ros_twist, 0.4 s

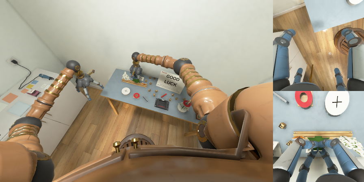R 798 -142 124, 0 0 -100, 96 28 0, 6, tips 0 -14 174, 12 -1 174, 0 12 173, -12 0 174. L 661 323 214, 0 0 -100, 0 -100 0, 195, tips 0 110 179, 110 0 179, 0 -110 179, -110 0 179. Camera 108 -12 937, 52 -10 -84, -19 -98 0

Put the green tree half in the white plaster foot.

right_twist: {linear: {x: -0.019, y: 0.025, z: 0.120}, angular: {x: 0.00, y: 0.00, z: 0.01}}
right_gripper: {position: 0.000}
right_thumb: {thumb_x: 0.000, thumb_y: 0.000, thumb_z: 0.000}
right_index: {index_x: 0.000, index_y: 0.000, index_z: 0.000}
right_middle: {middle_x: 0.000, middle_y: 0.000, middle_z: 0.000}
right_ring: {ring_x: 0.000, ring_y: 0.000, ring_z: 0.000}
left_twist: {linear: {x: 0.000, y: 0.000, z: 0.000}, angular: {x: 0.00, y: 0.00, z: 0.00}}
left_gripper: {position: 0.195}
left_thumb: {thumb_x: 0.000, thumb_y: 0.000, thumb_z: 0.000}
left_index: {index_x: 0.000, index_y: 0.000, index_z: 0.000}
left_middle: {middle_x: 0.000, middle_y: 0.000, middle_z: 0.000}
left_ring: {ring_x: 0.000, ring_y: 0.000, ring_z: 0.000}
